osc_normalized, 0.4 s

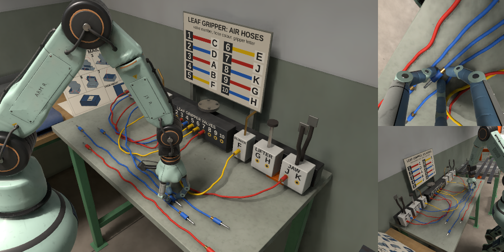R 330 -217 17, 0 0 -100, 98 19 0, 21, tips 0 -18 146, 16 9 145, -16 9 146. Base. Camera -135 -771 752, 59 60 -54, 71 -70 0

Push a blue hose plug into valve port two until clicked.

[0.010, -0.002, -0.029, 0.014, 0.185, 0.001, 1.00, 0.000, 0.033, -0.018, -0.036, -0.024, -0.019, 0.042, -0.024, -0.020, -0.002, 0.000, 0.001]
